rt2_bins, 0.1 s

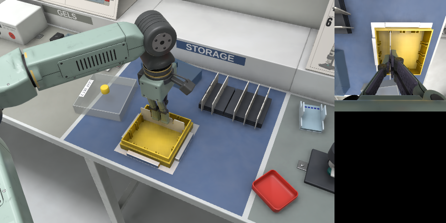R 723 -34 58, 0 0 -100, -96 26 0, 1. Base. Camera 204 -180 676, 64 16 -75, 20 -98 -4

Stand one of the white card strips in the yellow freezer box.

0 128 128 126 128 128 128 255 128 128 128
